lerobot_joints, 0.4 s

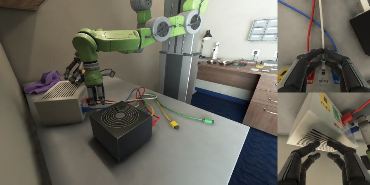R joints -9 -18 54 72 21 -73 -71, 629 -103 141, 70 13 -70, -19 98 -1, 17, tips 18 -17 147, 18 16 146, -18 17 147, -18 -17 146. L joints -19 21 47 21 35 -111 -69, 577 28 53, -2 3 -100, 56 83 1, 0, tips 19 6 147, 18 -7 148, -18 -11 145, -18 11 145. Torso joints 746. Base. Camera 789 521 325, -62 -67 -41, -73 69 -2
{"right_j1.pos": -9.4, "right_j2.pos": -18.2, "right_j3.pos": 54.3, "right_j4.pos": 71.5, "right_j5.pos": 21.3, "right_j6.pos": -73.0, "right_j7.pos": -71.4, "right_grip.pos": 14, "right_thumb_x.pos": 18.3, "right_thumb_y.pos": -17.1, "right_thumb_z.pos": 146.9, "right_index_x.pos": 18.4, "right_index_y.pos": 16.3, "right_index_z.pos": 146.3, "right_middle_x.pos": -18.4, "right_middle_y.pos": 17.4, "right_middle_z.pos": 146.6, "right_ring_x.pos": -18.4, "right_ring_y.pos": -17.4, "right_ring_z.pos": 146.5, "left_j1.pos": -19.3, "left_j2.pos": 20.7, "left_j3.pos": 47.4, "left_j4.pos": 20.9, "left_j5.pos": 34.9, "left_j6.pos": -110.7, "left_j7.pos": -68.9, "left_grip.pos": 0, "left_thumb_x.pos": 19.1, "left_thumb_y.pos": 5.6, "left_thumb_z.pos": 147.4, "left_index_x.pos": 18.4, "left_index_y.pos": -7.3, "left_index_z.pos": 147.6, "left_middle_x.pos": -18.4, "left_middle_y.pos": -10.8, "left_middle_z.pos": 145.1, "left_ring_x.pos": -18.4, "left_ring_y.pos": 10.5, "left_ring_z.pos": 145.4, "t1.pos": 745.6, "forward.pos": 0.0, "left.pos": 0.0, "turn_left.pos": 0.0}

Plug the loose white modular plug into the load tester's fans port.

{"right_j1.pos": -9.3, "right_j2.pos": -17.8, "right_j3.pos": 53.4, "right_j4.pos": 70.7, "right_j5.pos": 21.1, "right_j6.pos": -72.2, "right_j7.pos": -71.6, "right_grip.pos": 15, "right_thumb_x.pos": 19.9, "right_thumb_y.pos": -15.8, "right_thumb_z.pos": 146.8, "right_index_x.pos": 18.4, "right_index_y.pos": 19.8, "right_index_z.pos": 148.2, "right_middle_x.pos": -18.4, "right_middle_y.pos": 17.5, "right_middle_z.pos": 147.2, "right_ring_x.pos": -18.4, "right_ring_y.pos": -17.9, "right_ring_z.pos": 147.2, "left_j1.pos": -20.0, "left_j2.pos": 27.5, "left_j3.pos": 41.8, "left_j4.pos": 17.5, "left_j5.pos": 33.6, "left_j6.pos": -110.6, "left_j7.pos": -68.6, "left_grip.pos": 0, "left_thumb_x.pos": 18.7, "left_thumb_y.pos": -29.5, "left_thumb_z.pos": 121.9, "left_index_x.pos": 18.4, "left_index_y.pos": 39.1, "left_index_z.pos": 108.9, "left_middle_x.pos": -18.4, "left_middle_y.pos": 30.8, "left_middle_z.pos": 114.4, "left_ring_x.pos": -18.4, "left_ring_y.pos": -32.3, "left_ring_z.pos": 113.8, "t1.pos": 745.0, "forward.pos": 0.0, "left.pos": -0.1, "turn_left.pos": 0.0}
